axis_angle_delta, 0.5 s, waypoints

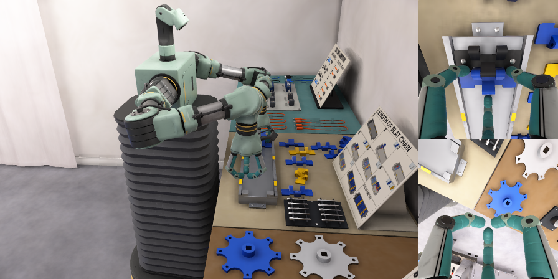R 387 -459 215, 0 0 -100, 7 -100 0, 12, tips 0 -14 133, 12 7 133, -12 7 133. L 388 85 47, 0 4 -100, 83 55 2, 73, tips 0 45 147, 40 -23 146, -37 -22 147. Base. Camera 479 -1367 807, -19 87 -45, 98 19 -4

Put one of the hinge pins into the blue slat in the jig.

right position: 0.0 0.0 0.0; gripper: 1.2; thumb: 0.0 0.0 0.0; index: 0.0 0.0 0.0; middle: 0.0 0.0 0.0
left position: 0.0 2.2 4.4; rotation: -0.39 -0.85 0.35 0.1; gripper: 7.2; thumb: 0.0 -0.1 0.0; index: -0.2 0.0 0.1; middle: -0.1 0.0 0.0
